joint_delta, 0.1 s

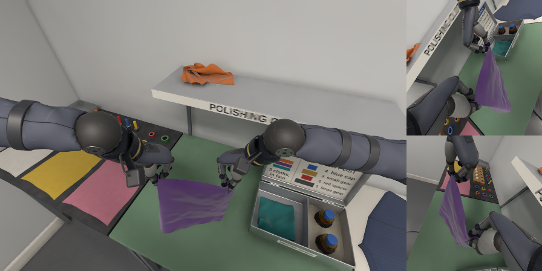R joints 78 47 -80 128 73 -68 42, 401 -69 282, -23 2 -97, 72 67 -16, 0, tips 16 40 125, 26 47 125, 7 48 126, -10 43 56, -22 42 51. L joints 123 48 -124 133 82 -47 36, 399 120 309, -6 16 -98, -63 76 16, 0, tips 14 -42 125, 23 -48 125, 6 -51 126, -10 -43 56, -22 -42 51. Torso joints 805. Head 0 43. Camera 133 0 722, 73 0 -68, 0 -100 0

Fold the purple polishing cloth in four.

R519483490521473457522501t502530486i493488494m497485492r500500500l500500500 L492490493519447479587500t504469485i496515494m498516491r500500500l500500500
